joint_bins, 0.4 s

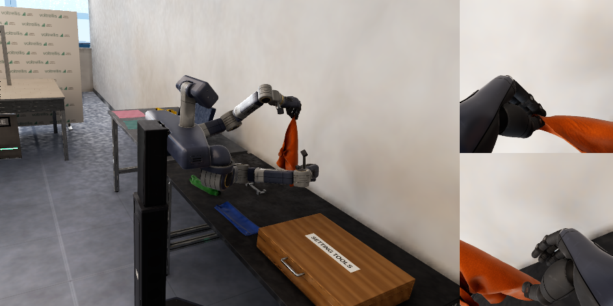R joints -39 71 80 95 7 -97 2, 602 -82 1143, 17 95 -25, 98 -18 -1, 42, tips 15 18 124, 21 75 125, 4 75 125, -13 76 122, -27 78 109. L joints 7 106 -52 74 30 -97 23, 616 55 1352, 50 32 -80, -86 27 -43, 0, tips 14 -40 125, 21 -50 125, 3 -48 126, -13 -47 122, -28 -49 110. Torso joints 597. Base. Camera -475 -1376 1799, 43 83 -35, 90 -43 8

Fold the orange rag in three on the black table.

128 128 128 128 128 128 128 112 128 128 128 128 128 128 128 128 128 128 128 128 128 128 128 128 128 128 128 128 128 128 0 128 128 128 128 128 128 128 128 128 128 128 128 128 128 128 128 128 128 128
